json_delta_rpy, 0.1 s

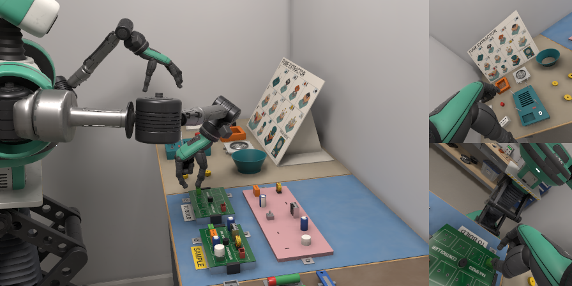R 452 -68 55, 0 1 -100, -98 17 0, 9, tips 16 30 124, 15 64 125, 7 43 70, -10 41 63, -22 39 57. L 477 332 233, 0 0 -100, -100 0 0, 96, tips 15 12 123, 21 -106 124, 4 -106 125, -13 -107 122, -28 -104 102. Base. Camera 141 -1266 622, 28 89 -35, 95 -32 -4

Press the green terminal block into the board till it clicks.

{"right": {"position": {"x": 0.0, "y": 0.2, "z": -3.0}}}
